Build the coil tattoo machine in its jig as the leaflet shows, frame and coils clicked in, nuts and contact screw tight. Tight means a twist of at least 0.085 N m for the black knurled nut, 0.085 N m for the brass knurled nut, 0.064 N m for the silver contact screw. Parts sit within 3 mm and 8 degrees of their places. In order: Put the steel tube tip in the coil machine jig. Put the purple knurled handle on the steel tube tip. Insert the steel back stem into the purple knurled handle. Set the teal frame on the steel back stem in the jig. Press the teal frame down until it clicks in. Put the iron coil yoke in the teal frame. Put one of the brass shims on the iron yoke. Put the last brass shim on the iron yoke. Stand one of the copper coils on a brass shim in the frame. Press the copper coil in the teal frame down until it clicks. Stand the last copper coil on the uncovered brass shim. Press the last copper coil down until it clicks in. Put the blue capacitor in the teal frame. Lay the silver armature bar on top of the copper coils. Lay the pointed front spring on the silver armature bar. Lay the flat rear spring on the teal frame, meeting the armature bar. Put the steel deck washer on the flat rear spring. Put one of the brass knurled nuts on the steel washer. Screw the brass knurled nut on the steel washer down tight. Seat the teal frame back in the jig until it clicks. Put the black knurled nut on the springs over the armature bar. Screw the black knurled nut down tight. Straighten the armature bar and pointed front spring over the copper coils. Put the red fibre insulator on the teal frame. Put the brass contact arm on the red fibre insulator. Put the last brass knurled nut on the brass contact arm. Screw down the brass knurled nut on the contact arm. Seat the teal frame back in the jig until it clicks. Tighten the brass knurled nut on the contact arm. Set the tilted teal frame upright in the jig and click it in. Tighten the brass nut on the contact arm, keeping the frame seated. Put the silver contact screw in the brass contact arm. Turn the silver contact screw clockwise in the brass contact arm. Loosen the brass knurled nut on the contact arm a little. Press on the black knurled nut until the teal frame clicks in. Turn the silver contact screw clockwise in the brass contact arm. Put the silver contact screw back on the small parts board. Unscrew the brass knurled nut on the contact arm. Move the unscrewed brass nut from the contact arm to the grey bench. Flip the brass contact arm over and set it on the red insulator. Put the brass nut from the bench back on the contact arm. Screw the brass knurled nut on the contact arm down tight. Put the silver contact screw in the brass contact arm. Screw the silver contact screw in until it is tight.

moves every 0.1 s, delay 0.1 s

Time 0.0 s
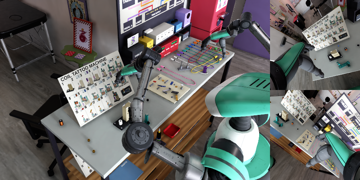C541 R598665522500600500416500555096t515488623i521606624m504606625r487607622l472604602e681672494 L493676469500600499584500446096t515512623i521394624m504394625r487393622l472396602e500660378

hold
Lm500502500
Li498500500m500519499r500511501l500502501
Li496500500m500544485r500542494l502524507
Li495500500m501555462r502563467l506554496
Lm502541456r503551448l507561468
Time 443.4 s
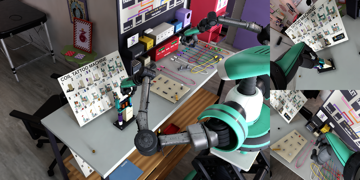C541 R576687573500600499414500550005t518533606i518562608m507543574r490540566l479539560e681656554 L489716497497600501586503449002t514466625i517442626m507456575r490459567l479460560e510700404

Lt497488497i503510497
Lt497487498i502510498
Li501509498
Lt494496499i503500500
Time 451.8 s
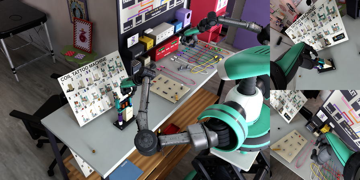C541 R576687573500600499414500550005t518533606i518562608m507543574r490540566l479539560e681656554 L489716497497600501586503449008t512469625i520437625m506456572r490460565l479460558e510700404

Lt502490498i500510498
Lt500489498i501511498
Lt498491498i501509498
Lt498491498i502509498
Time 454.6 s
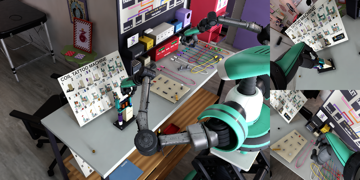C541 R577687573499600499414500550005t518533606i518562608m507543574r490540566l479539560e681656554 L490716497497600501586503449001t514465625i520443625m506456572r490460565l479460558e510700404

Li502510497
Lt497488498
Lt493497499i503500500
Lt491499499i504496501
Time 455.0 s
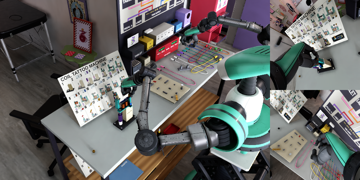C541 R577687574499600499414500550005t518533606i518562608m507543574r490540566l479539560e681656554 L490716497497600501586503448000t512464626i524448624m506456572r490460565l479460558e510700405

Lt492500499i505494501
Lt498502499i501494500
Lt505506500i495494500
Lt510507500i490494500
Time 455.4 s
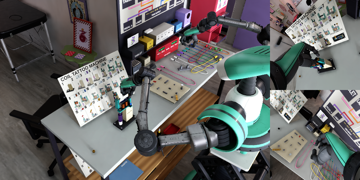C541 R576687573500600499414500550005t518533606i518562608m507543574r490540566l479539560e681656554 L489716496497600501586503449000t503464625i528443625m506456572r490460565l479460558e510700404

Lt511505500i489496500
Lt508500500i493501500
Lt504494499i498506499
Lt502489498i501511498
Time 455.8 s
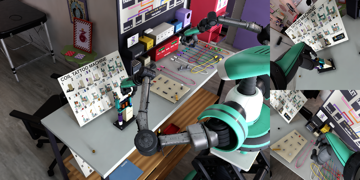C541 R576687573500600499414500550005t518533606i518562608m507543574r490540566l479539560e681656554 L489716497497600501586503449007t516469625i516438625m506456572r490460565l479460558e510700404

Lt499489498i502511498
Lt498491498
hold
hold
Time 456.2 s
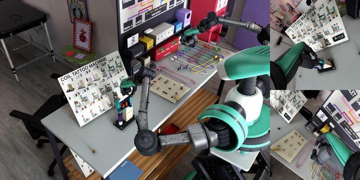C541 R576687573500600499414500550005t518533606i518562608m507543574r490540566l479539560e681656554 L489716497497600501586503449002t515466625i517442625m506456572r490460565l479460558e510700404

Lt498491498i502509497
Lt498490498
Li503509497
Lt497489497
Li502509497
Lt496499500i502500500
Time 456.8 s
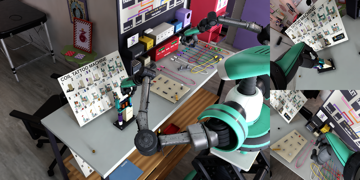C541 R577687573499600499414500550005t518533606i518562608m507543574r490540566l479539560e681656554 L490716497497600501586503449001t514465625i520443625m506456572r490460565l479460558e510700404

Lt495501500i502498500
Lt494503499i503496500
Lt497502499i501496500
Lt502503500i498496500
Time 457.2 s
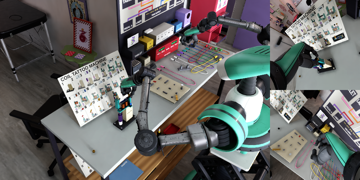C541 R576687573500600499414500550005t518533606i518562608m507543574r490540566l479539560e681656554 L489716497497600501586503449004t508467625i523440625m506456572r490460565l479460558e510700404

Lt506503500i494497500
Lt508502500i493498500
Lt506500500i495500500
Lt503495499i498505499
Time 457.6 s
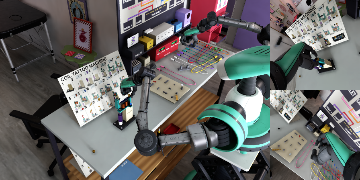C541 R576687573500600499414500550005t518533606i518562608m507543574r490540566l479539560e681656554 L489716497497600501586503449008t513470625i518437625m506456572r490460565l479460558e510700404

Lt501490498i500510498
Lt500488498i501511498
Lt498491498i501509498
hold
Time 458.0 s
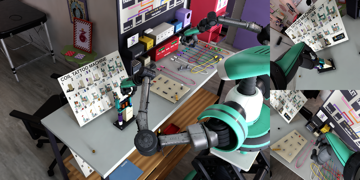C541 R576687573500600499414500550005t518533606i518562608m507543574r490540566l479539560e681656554 L489716497497600501586503449002t516466625i516441625m506456572r490460565l479460558e510700404

hold
Lt499491498i502509497
hold
Li503509497
Lt498491497
hold
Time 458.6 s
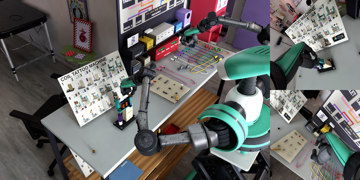C541 R576687573500600499414500550005t518533606i518562608m507543574r490540566l479539560e681656554 L489716497497600501586503449001t515466625i518442625m506456572r490460565l479460558e510700404

hold
Lt498501500i500498500
Lt497504500i501495500
hold
Lt500503500i500496500
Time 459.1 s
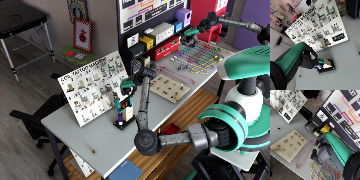C541 R576687573500600499414500550005t518533606i518562608m507543574r490540566l479539560e681656554 L489716497497600501586503449005t512468625i519439625m506456572r490460565l479460558e510700404

Lt503502500i498498500
Lt504501500i496499500
Lt504501500
Lt502497499i498503499
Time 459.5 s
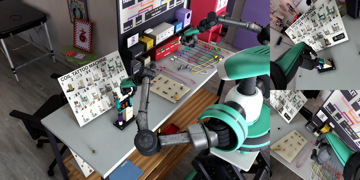C541 R576687573500600499414500550005t518533606i518562608m507543574r490540566l479539560e681656554 L489716497497600501586503449009t514470625i517436625m506456572r490460565l479460558e510700404

Lt501492499i500508499
Lt500488498i501512498
Lt498490498i501510498
hold
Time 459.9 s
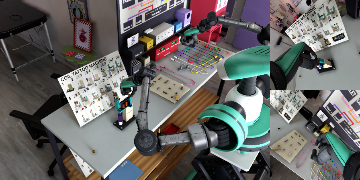C541 R576687573500600499414500550005t518533606i518562608m507543574r490540566l479539560e681656554 L489716497497600501586503449003t516466625i516441625m506456572r490460565l479460558e510700404

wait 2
Li502508498
hold
Lt499491498
hold
Li501508497
Lt501492497
Lt500497498i500503498
Lt499503500i500497500
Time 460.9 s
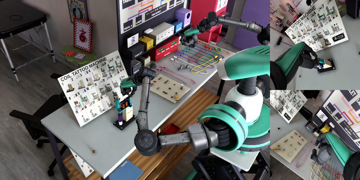C541 R576687573500600499414500550005t518533606i518562608m507543574r490540566l479539560e681656554 L489716497497600501586503449002t515466625i517442625m506456572r490460565l479460558e510700404

Lt499504500i500495500
hold
hold
hold
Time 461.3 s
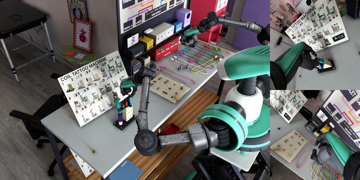C541 R576687573500600499414500550005t518533606i518562608m507543574r490540566l479539560e681656554 L489716497497600501586503449008t515470625i517437625m506456572r490460565l479460558e510700404

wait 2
Li499499501m500500502r500500501l500501501
hold
Lm500500502r500500501
L500500500500496500500t501500500i499501500l500500501
L500500500500492500500
L501500500500489500500
L501500499500488500500
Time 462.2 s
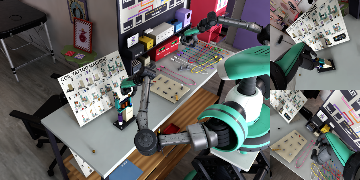C541 R576687573500600499414500550005t518533606i518562608m507543574r490540566l479539560e681656554 L489716497497600500589503455009t515470625i515436626m506456574r490460566l478461560e510700406

L500500500500488500500
L500500500500488500500
L500500500500489500500
L501501499500491500500
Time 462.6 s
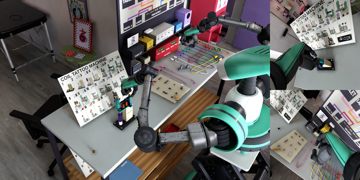C541 R576687573500600499414500550005t518533606i518562608m507543574r490540566l479539560e681656554 L489716496496600500595503468009t515470625i515436626m506456574r490460566l478461560e510700409

L500500499500494501500
hold
hold
hold
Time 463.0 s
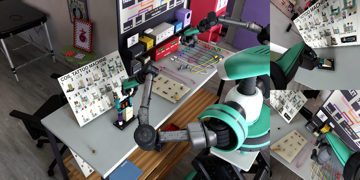C541 R576687573500600499414500550005t518533606i518562608m507543574r490540566l479539560e681656554 L489716496496600500597504477009t515470625i515436626m506456574r490460566l478461560e510701411

Lt500495500i501506500
hold
Lt500495500i501507500
Lt500499499i500503499
Lt500494498i500507497m500500499r500500499l501500499
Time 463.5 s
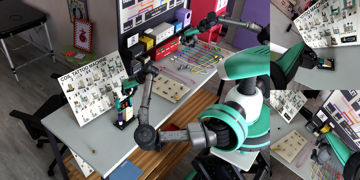C541 R576687573500600499414500550005t518533606i518562608m507543574r490540566l479539560e681656554 L489716496496600500597504477004t515467625i516441626m506456574r490460566l478461560e510700411

Lt500490497i501510496m500500497r500500497l501500497
hold
Lt501491497m500500497r500500497l501500497
Lm500500497r500500497l500500498
Lm500500497l500500498
Lm500500497r500500497l500500498
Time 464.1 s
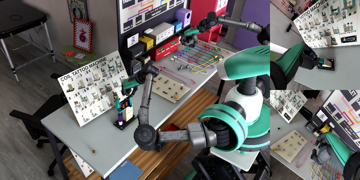C541 R576687573500600499414500550005t518533606i518562608m507543574r490540566l479539560e681656554 L489716496496600500597504477002t515466624i516442625m506456569r490460561l479460555e510701411

hold
Lm500500497r500499497l500499498
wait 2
Lt502492498m500500497r499499498l500499498
L501500500
hold
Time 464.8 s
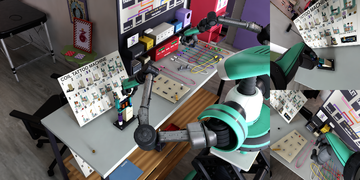C541 R576687573500600499414500550005t518533606i518562608m507543574r490540566l479539560e681656554 L489716496496600500597504477002t515466624i516442625m507456564r490459557l478459552e510701411

Lm500499499r500498499
L501499500
hold
hold
hold
L500499500
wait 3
Lt501489497i502512496r500500501
Lt502480493i503520492m500501501l500500501
Lt503473488i505527487
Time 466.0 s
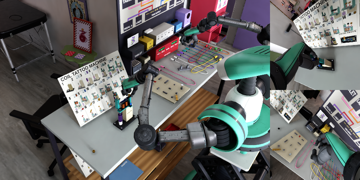C541 R576687573500600499414500550005t518533606i518562608m507543574r490540566l479539560e681656554 L489716496496600500597504477003t515466624i516442625m507455563r490457556l478459551e510701412

Lt504473488
Lt505473488i505527487l500500499
Lm500499499r500500499
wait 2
L500499500500506500500
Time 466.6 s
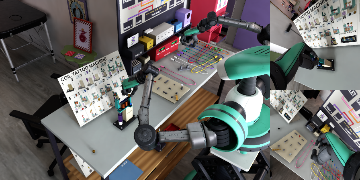C541 R576687573500600499414500550005t518533606i518562608m507543574r490540566l479539560e681656554 L489716496496600500597504477001t514464624i517442625m507455563r490457556l478459551e510701411

L500499500500512500500
L500499500500516500500e500497485
L500500500500515500500
L500499500500510500500
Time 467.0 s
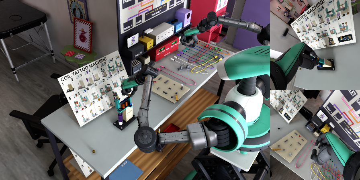C541 R576687573500600499414500550005t518533606i518562608m507543574r490540566l479539560e681656554 L489716496496600500593504464001t515465624i517443625m507455563r490457556l478459551e510700408

hold
hold
hold
hold
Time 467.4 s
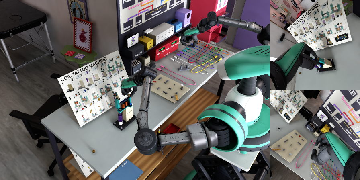C541 R576687573500600499414500550005t518533606i518562608m507543574r490540566l479539560e681656554 L489716496496600501590504456001t517465624i517442625m507455563r490457556l478459551e510700406

L501499500500508500500
L501499500500514500500
L501499500501512500500
L501499500
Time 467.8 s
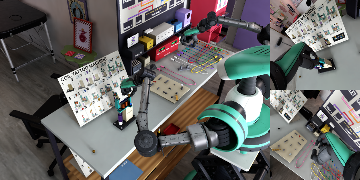C541 R576687573500600499414500550005t518533606i518562608m507543574r490540566l479539560e681656554 L489716496496600501584504446001t517464624i517442625m507455563r490457556l478459551e510700403

hold
hold
L500499500500508500500
L500499500500514500500
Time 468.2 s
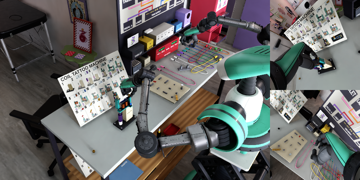C541 R576687573500600499414500550005t518533606i518562608m507543574r490540566l479539560e681656554 L489716496496600502583504444001t518464624i517442625m507455563r490457556l478459551e510700402

L500499500500512500500
hold
Lt500474489
hold
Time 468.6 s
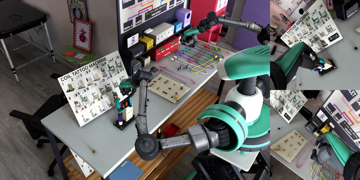C541 R576687573500600499414500550005t518533606i518562608m507543574r490540566l479539560e681656554 L489716496496600502574504433001t519464624i517442625m507455563r490457556l478459551e510700399

hold
L500499499500508500500
L500499499500515500500t499474489
L500499499500512500500
L500499499500505500500
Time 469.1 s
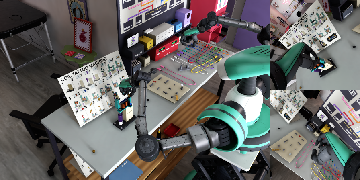C541 R576687573500600499414500550005t518533606i518562608m507543574r490540566l479539560e681656554 L489716496497600502568504426001t519464624i517442625m507455563r490457556l478459551e511701398

hold
L501499500t498475489i505528486
hold
L500499500500504500500
L500499500500512500500t497474489
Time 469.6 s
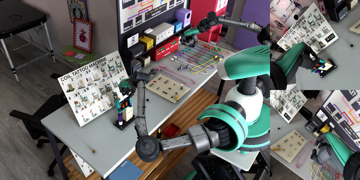C541 R576687574500600499414500550005t518533606i518562608m507543574r490540566l479539560e681656554 L489716496497600502564504424001t519464624i516442625m507455563r490457556l478459551e511701397

L500499499501514500500
hold
hold
hold
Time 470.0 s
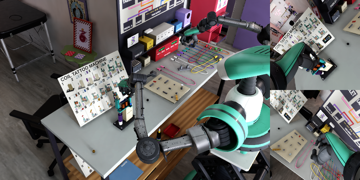C541 R576687573500600499414500550005t518533606i518562608m507543574r490540566l479539560e681656554 L489716496497600504553504415001t519464624i516442625m507455563r490457556l478459551e511701395

L500499500500508500500
L500499500500515500500t496474489
L500499500500512500500
L500499500500505500500
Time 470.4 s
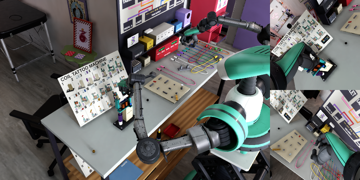C541 R576687573500600499414500550005t518533606i518562608m507543574r490540566l479539560e681656554 L489716496498600504545504411001t518464624i516442625m507455563r490457556l478459551e511701395

hold
hold
L500499499500508500500
L500499499500515500500e500497498
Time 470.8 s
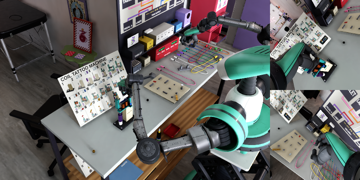C541 R576687573500600499414500550005t518533606i518562608m507543574r490540566l479539560e681656554 L489716496498600504541504409001t517465624i516442625m507455563r490457556l478459551e511701395

L500499499500512500500
Lt496474489
L500499499500501500500
hold
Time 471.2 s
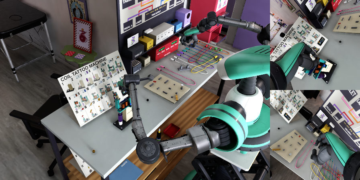C541 R576687573500600499414500550005t518533606i518562608m507543574r490540566l479539560e681656554 L489716496498600504528504404001t517464624i516442625m507455563r490457556l478459551e511700395

hold
L501499500500508500500
L501499500500515500500
L500499500501513500500
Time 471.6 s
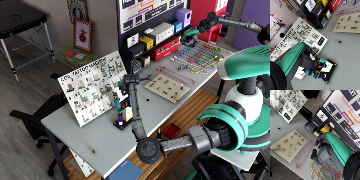C541 R576687574500600499414500550005t518533606i518562608m507543574r490540566l479539560e681656554 L489716496498600504525504403001t517464624i516442625m507455563r490457556l478459551e511701395

hold
hold
Lt496474488i506529486
hold
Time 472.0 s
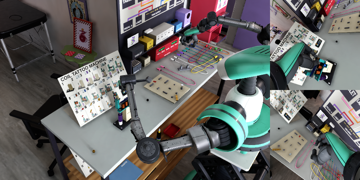C541 R576687573500600499414500550005t518533606i518562608m507543574r490540566l479539560e681656554 L489716496499600505514505401001t517464624i516442625m507455563r490457556l478459551e511701396

L500499500500504500500
L500499500500512500500
L500499500500514500500
hold
L500499500500503500500
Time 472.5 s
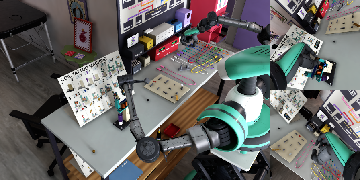C541 R576687573500600499414500550005t518533606i518562608m507543574r490540566l479539560e681656554 L489716496500600505501505400001t517464624i516442626m507455563r490457556l478459551e511702397

hold
hold
Lt496480492i504523490
Lt498493498i501508498
Lt500501500i500499500
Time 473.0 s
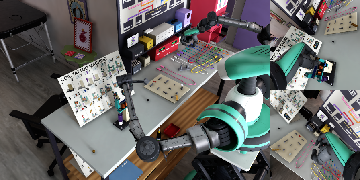C541 R576687573500600499414500550005t518533606i518562608m507543574r490540566l479539560e681656554 L489716496500600505500505400001t517464624i516442626m507455563r490457556l478459551e511702397

Lt500501500i499499500
Lt500502500i500499500
Lt499502500i499498500
Lt499504499i499496499m500500502r500501501l500501501
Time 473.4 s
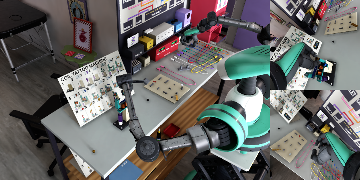C541 R576687573500600499414500550005t518533606i518562608m507543574r490540566l479539560e681656554 L489716496500600505500505400005t517467625i516440626m507455563r490457556l478459551e511701397

Lm500499504r500501502
Lt499502500m500501505r500502506l500501504
Lm500502507r500501504l501501504
Ll501501506
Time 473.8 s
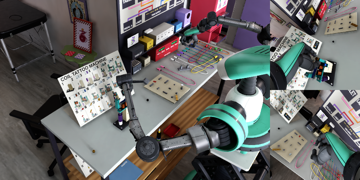C541 R576687573500600499414500550005t518533606i518562608m507543574r490540566l479539560e681656554 L489716496500600505500505400010t516471624i515436625m507455567r490459560l478460553e511701397

Lt499500500m499499503r500502503
Lm499500502r500502503l501500504
Lm500500502r500501503
Lm500500502r500500502
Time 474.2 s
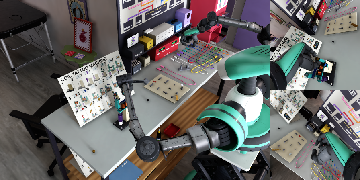C541 R576687573500600499414500550005t518533606i518562608m507543574r490540566l479539560e681656554 L489716496500600505500505400010t515471624i515435625m506456572r490461564l479461559e511701397

Lm500500502
L501500500500498500500r500499501
L501500500500494500500r500499501
L500500499500491500500
L500500499500489500500
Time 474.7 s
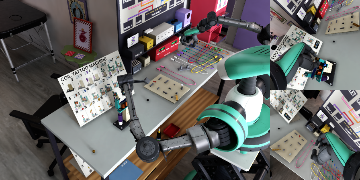C541 R576687573500600499414500550005t518533606i518562608m507543574r490540566l479539560e681656554 L489716496499600504507504400010t515471624i515435625m506457574r490460566l479461560e511701396

L501500500500489500500
L501500501499488500500
L500499500499488500500
L500499500500488500500
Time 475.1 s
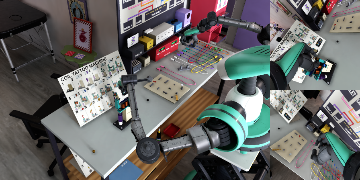C541 R576687573500600499414500550005t518533606i518562608m507543574r490540566l479539560e681656554 L489716496499600503523504403010t515471624i515435625m506457574r490460566l479461560e511701396

L500500500500488500500
L500500500500489500500
L500500500500489500500
L501500500500488500500
